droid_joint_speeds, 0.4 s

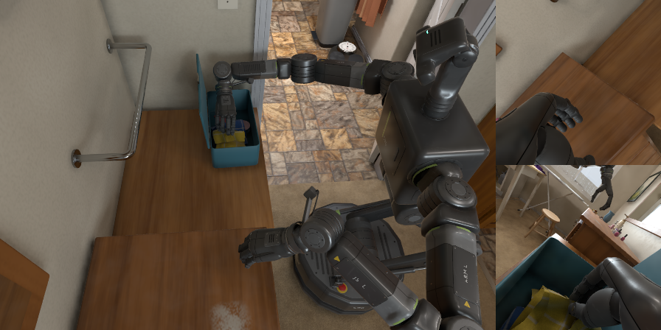R joints 78 34 -66 41 127 -90 -95, 586 -226 99, -5 34 -94, -12 93 34, 0, tips 14 39 125, 19 53 126, 4 51 126, -12 44 120, -28 49 109. L joints 101 75 -79 119 74 -72 39, 481 313 238, 0 0 -100, -99 12 0, 50, tips 15 -14 124, 21 -79 125, 4 -80 125, -13 -80 121, -27 -81 110. Torso joints 197. Base. Camera 544 628 1021, -2 -60 -80, -100 -1 3

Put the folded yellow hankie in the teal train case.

[-0.04, -0.04, 0.05, -0.03, 0.05, -0.01, -0.03, 1.00, 0.000, 0.000, 0.000, 0.000, 0.000, 0.000, 0.000, 0.000, 0.000, 0.000, 0.000, 0.000, 0.000, 0.000, 0.000, 0.00, 0.00, 0.00, 0.00, 0.00, 0.00, 0.00, 0.48, 0.000, 0.000, 0.000, 0.000, 0.000, 0.000, 0.000, 0.000, 0.000, 0.000, 0.000, 0.000, 0.000, 0.000, 0.000, 0.000, 0.000, 0.000, 0.000]
